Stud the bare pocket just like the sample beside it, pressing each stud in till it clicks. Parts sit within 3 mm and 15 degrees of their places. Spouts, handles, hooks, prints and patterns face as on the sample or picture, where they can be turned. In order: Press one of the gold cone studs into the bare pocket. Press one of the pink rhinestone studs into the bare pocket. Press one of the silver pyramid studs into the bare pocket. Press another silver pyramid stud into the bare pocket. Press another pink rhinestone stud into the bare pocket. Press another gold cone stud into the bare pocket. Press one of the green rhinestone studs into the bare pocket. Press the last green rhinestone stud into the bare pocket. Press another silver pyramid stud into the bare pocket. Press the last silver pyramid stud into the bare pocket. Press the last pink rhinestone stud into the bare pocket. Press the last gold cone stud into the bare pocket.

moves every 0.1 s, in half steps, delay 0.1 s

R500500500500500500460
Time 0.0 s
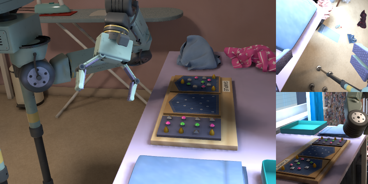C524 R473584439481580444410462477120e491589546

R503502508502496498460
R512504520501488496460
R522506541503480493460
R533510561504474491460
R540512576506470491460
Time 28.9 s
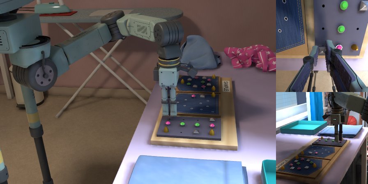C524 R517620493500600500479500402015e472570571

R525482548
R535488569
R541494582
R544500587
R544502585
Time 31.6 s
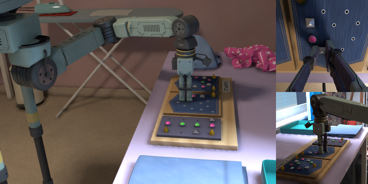C524 R534626526501600500479500402015e463577581

R500502500
R500496500
hold
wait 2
R500494500500500500510
R500494500500500500505
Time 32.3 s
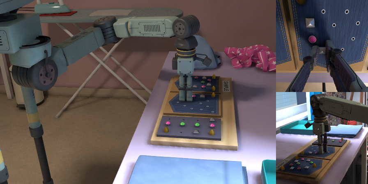C524 R534626526500600500479500402015e463577581

hold
hold
R500498500
R498488500
R500478498
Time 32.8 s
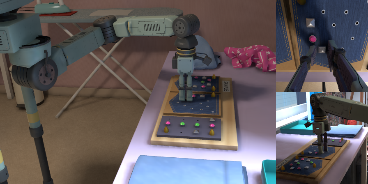C524 R534625526500600500479500402025e463576581

R503474491
R508474474500500500504
R512480453
R516488432
R522494411
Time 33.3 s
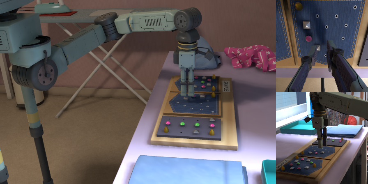C524 R536619519500600500479500402024e469573575

R526498400
R526500398
R526500396
R525500394
R524502400
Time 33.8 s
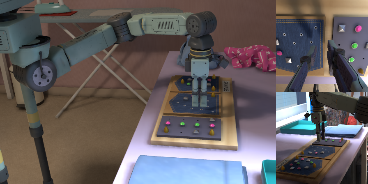C524 R543618493500600500479500402024e483571556

R521504415
R517506436
R511506457
R504506479
hold
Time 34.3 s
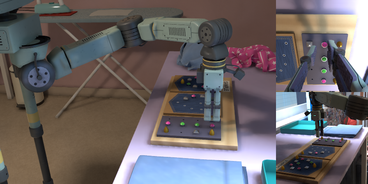C524 R547620475500600500479500402024e490571544

hold
hold
hold
R500514502
R500528502
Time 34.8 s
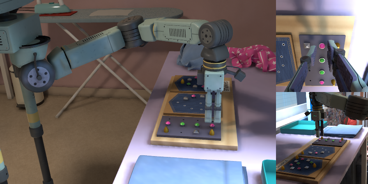C524 R547620475500600500479500402024e490571544

R500532500
R500524498e503520504
R500514500
R500508500500500500476
hold
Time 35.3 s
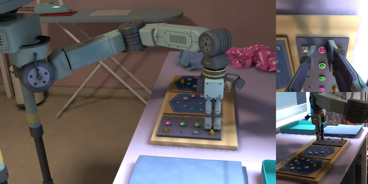C524 R547626475500600500479500402024e490575545

R498498500
hold
R500498500
hold
R500498500
